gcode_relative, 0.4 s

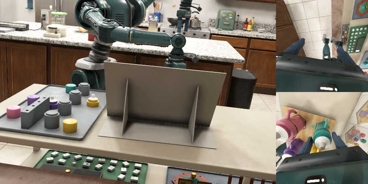R 576 -325 116, 0 0 -100, 75 -67 0, 65. L 372 282 310, 0 0 -100, 0 -100 0, 110. Base. Camera 1040 -1583 494, -43 85 -29, 88 47 8

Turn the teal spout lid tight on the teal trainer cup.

T1 G91 G1 X0.1 Y-0.1 Z0.4 A0.0 B0.0 C0.4 S43.2
